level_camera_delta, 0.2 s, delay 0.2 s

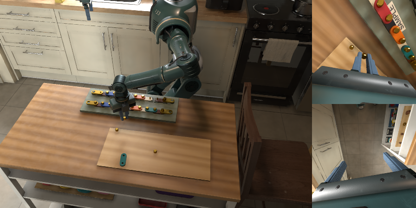R -406 774 1567, 0 100 0, 5 0 -100, 110. L -153 964 881, 0 100 -1, 90 0 44, 15. Base. Camera 1043, 0 71 71, 100 0 0

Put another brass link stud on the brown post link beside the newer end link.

R500500500 L441501586501510500485 B500500500
